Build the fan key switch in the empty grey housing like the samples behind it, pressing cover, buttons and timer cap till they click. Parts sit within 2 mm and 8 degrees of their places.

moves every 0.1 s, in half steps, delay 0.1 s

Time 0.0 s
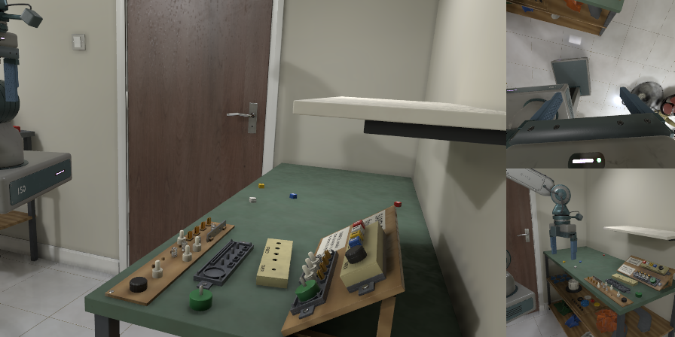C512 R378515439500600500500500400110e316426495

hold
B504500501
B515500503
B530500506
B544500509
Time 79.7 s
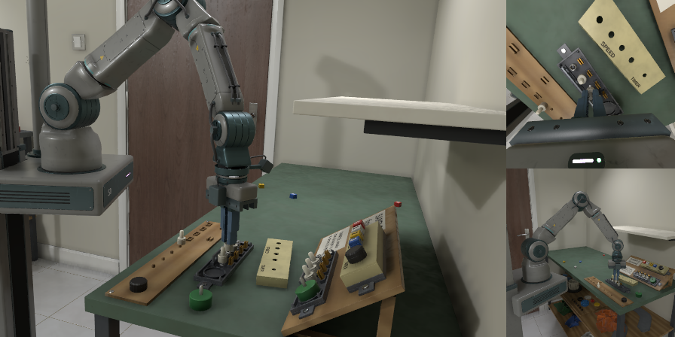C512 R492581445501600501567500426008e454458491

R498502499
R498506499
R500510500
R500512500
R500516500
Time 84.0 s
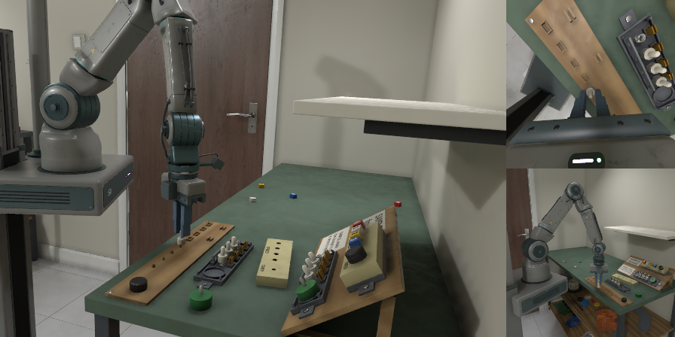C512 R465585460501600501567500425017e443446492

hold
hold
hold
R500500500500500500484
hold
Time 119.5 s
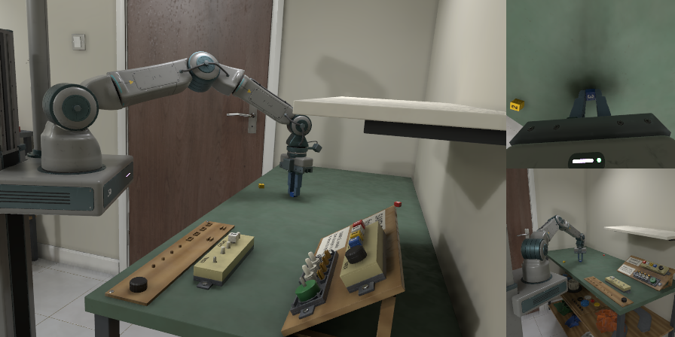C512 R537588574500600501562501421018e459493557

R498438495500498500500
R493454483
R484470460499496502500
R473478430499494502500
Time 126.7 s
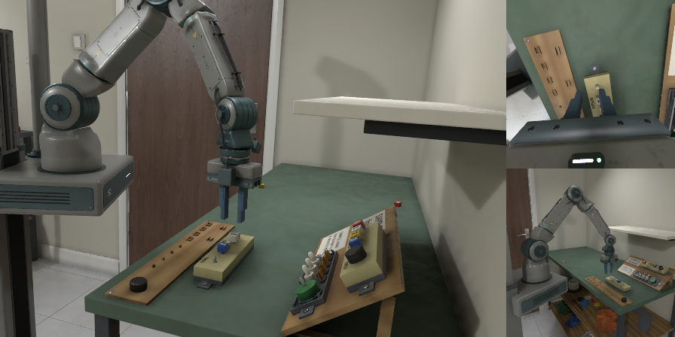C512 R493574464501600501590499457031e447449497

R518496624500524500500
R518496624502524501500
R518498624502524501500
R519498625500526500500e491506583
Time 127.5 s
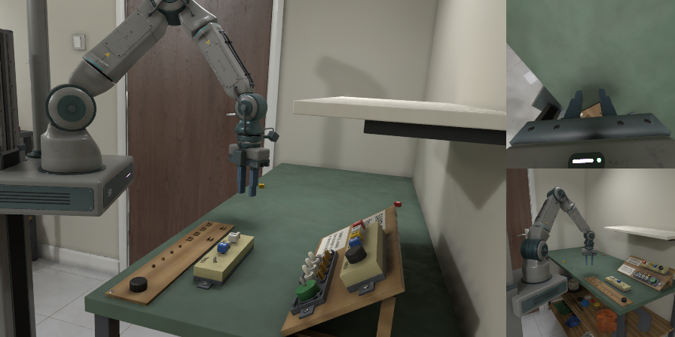C512 R500573514501600500570500429031e442449530

R518502624502528501500
R518502624502526501500
R518502624500526500500e485530573
R518502624500526500500e484534575
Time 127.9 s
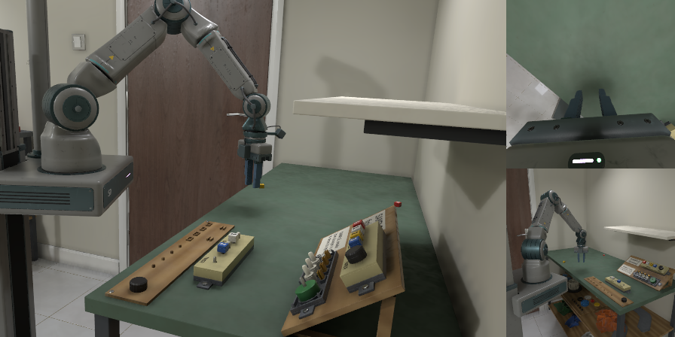C512 R503574539500600501556500417031e440454544

R518502624500526500500e484538571
R519504622501524498500e488540563
R520504623501524498500e490544560
R518504624502522501500e491548556
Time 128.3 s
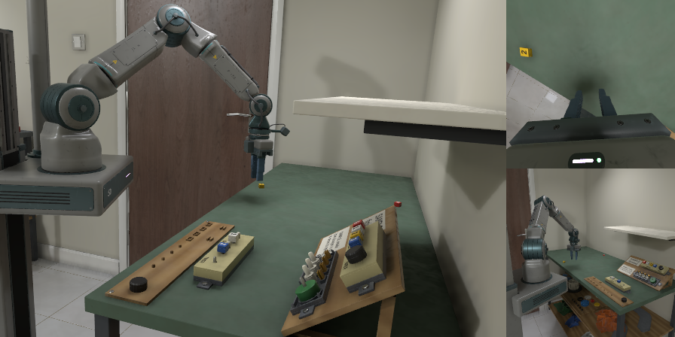C512 R506574565500600500540500408031e436461558

R518506624502522501500
R519508622500520500500
R518510615501516498500
R515512598501512498500
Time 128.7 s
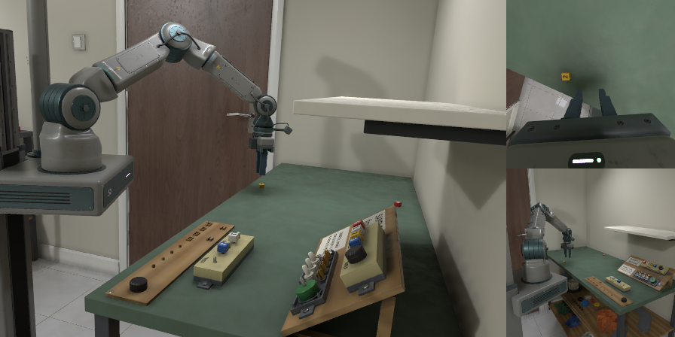C512 R509575590499600500526500404031e435472569

R511516571503510499500
R506526541
R503532517500502500500
R502532505
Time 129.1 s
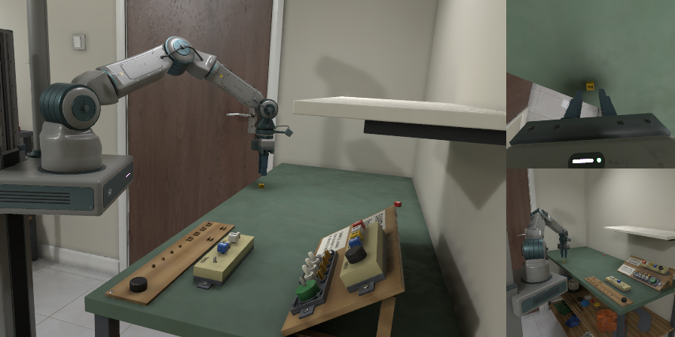C512 R511580602500600501521501402031e436481574

R500526500
R501514498
R501504498
hold
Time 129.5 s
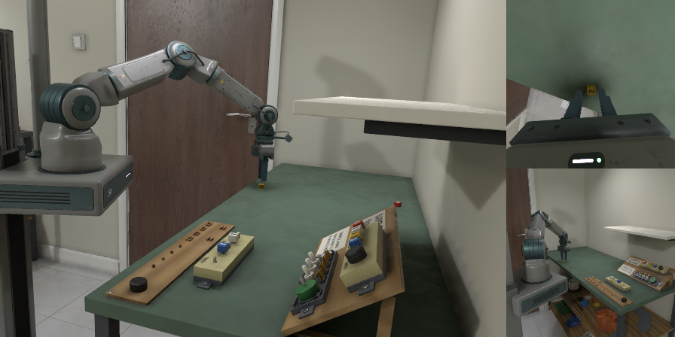C512 R511584603500600501521501402031e438485575

hold
R498514499500502500500
R497528496e501516507
R497534496e503520508
R499526497e502516505
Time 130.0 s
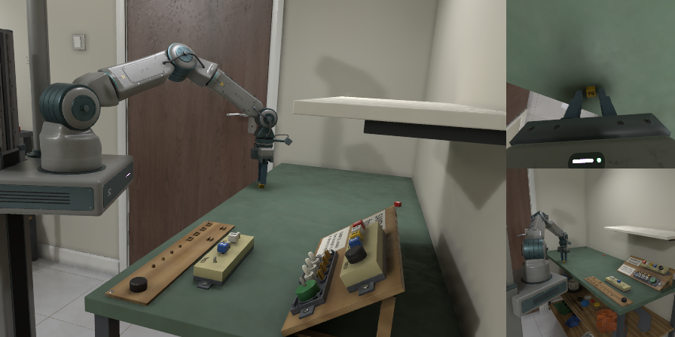C512 R511588602500600500520501402031e438486576

R500512500
hold
hold
hold
R500500500500500500478
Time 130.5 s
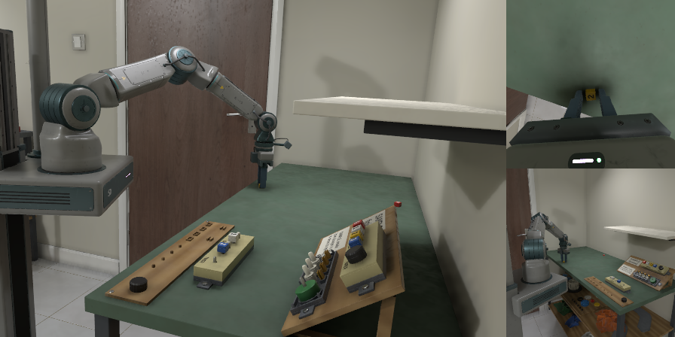C512 R511590602500600500520501402031e438488576

hold
hold
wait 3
R501492498
R500478500
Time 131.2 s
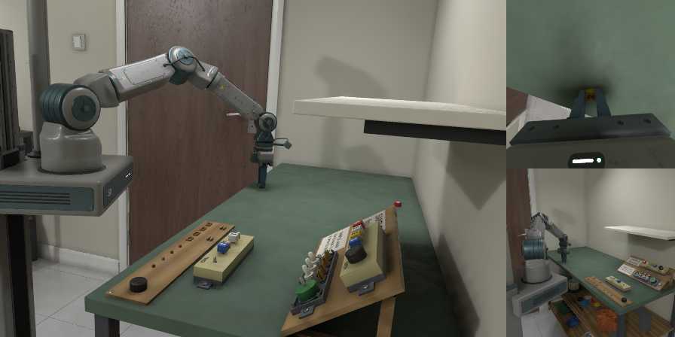C512 R511590602500600500520501402018e438488576

R500458500
R500442500
R498440490500502500500
R496456473500506500500
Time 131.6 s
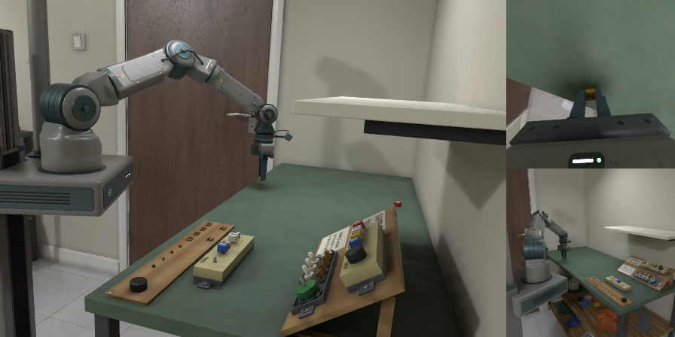C512 R511581602500600501520501402018e437484575

R492472446502514501500
R489480416500524500500
R486484392500534500500e488450476
R483488379499538502500e489454474
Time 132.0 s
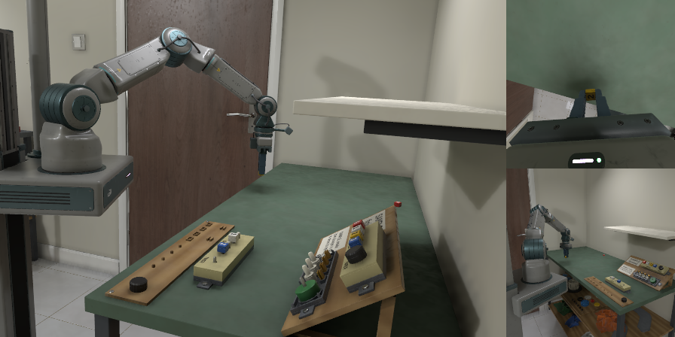C512 R509575587500600501504501400018e434473570

R482490376499542502500e495458470
R483492375499544502500e499462468
R482494376500548500500e503466468
R482496376500550500500e507472468
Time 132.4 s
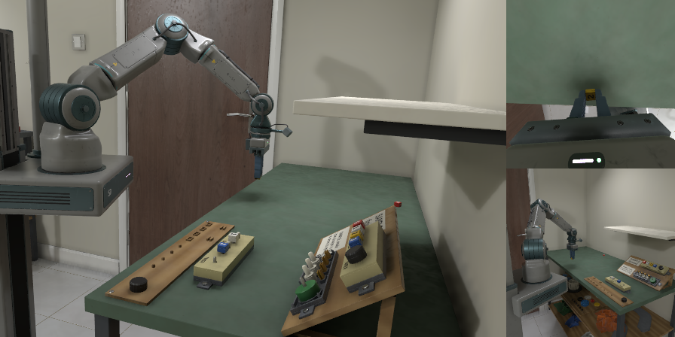C512 R506574565500600501478501402018e433466566

R484496377498552499500e509476469
R484498377499552502500e515482467
R483496379499552502500e517486466
R483498379500554500500e520490465
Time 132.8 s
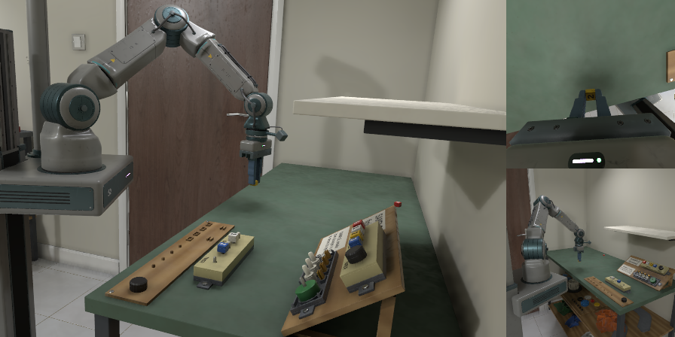C512 R504573540500600501445501417018e436461559

R483498379500554500500e523494464
R483498379500554500500e528496463
R484500377499554502500e532500460
R481502378497554501500e534504459
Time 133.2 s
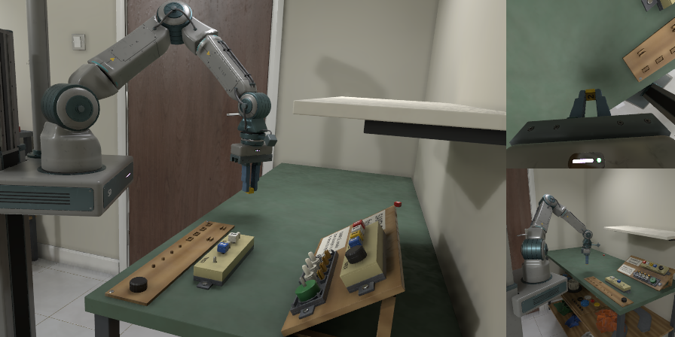C512 R501573516500600502418501443018e440459551

R484502377498552499500e538508457
R483500379500552500500e540510453
R482502376500550500500e543516448
R482504376500548500500e543518443
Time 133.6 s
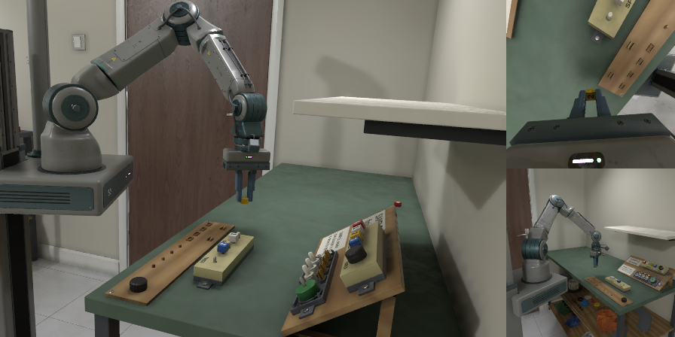C512 R497573488500600501402500481018e450462540

R484504377500546500500e544520437
R484504377500546500500e544524432
R483506379498542499500e541526429
R481508383498536499500e539530428
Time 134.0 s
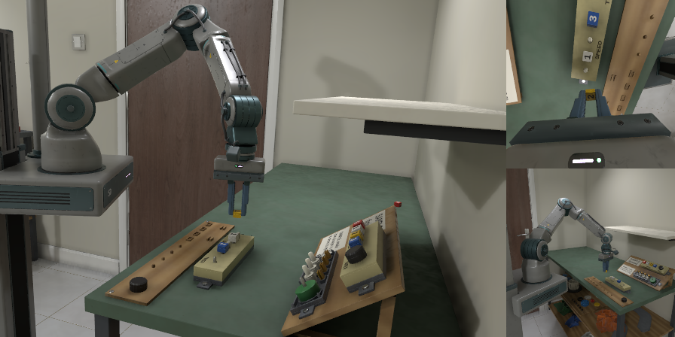C512 R495574463501600501401500513018e459466526

R484512395498530499500
R488514418500522500500
R493516447500514500500
R497520476
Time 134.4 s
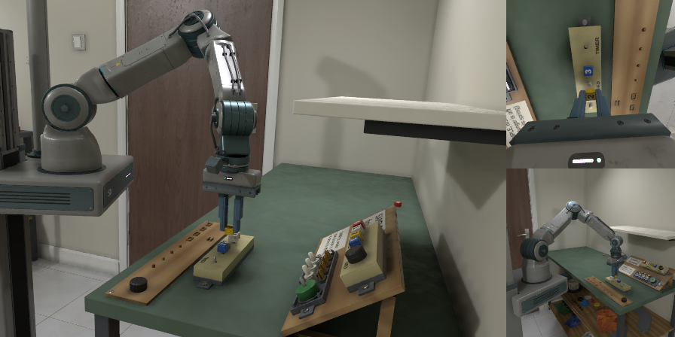C512 R492576446501600501404500528018e464470516

R499518493498502499500
hold
hold
R502500501502500501500
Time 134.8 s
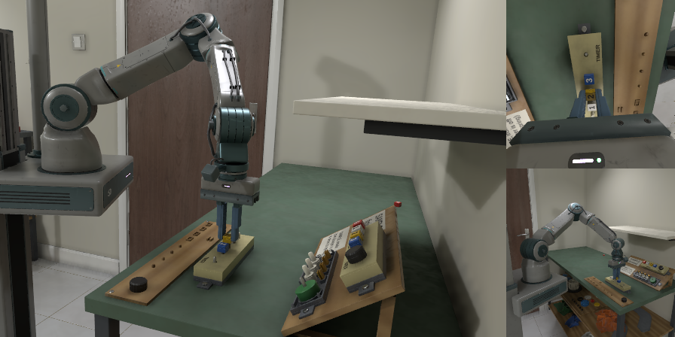C512 R492579444501600500405501530018e466473513

hold
R500500500
hold
R500500500
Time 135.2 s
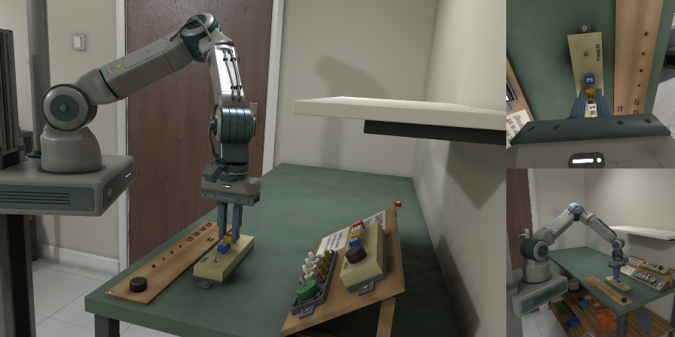C512 R492579444501600501405500530018e466473513

R500504500
R500508500
R500510500
R500510500
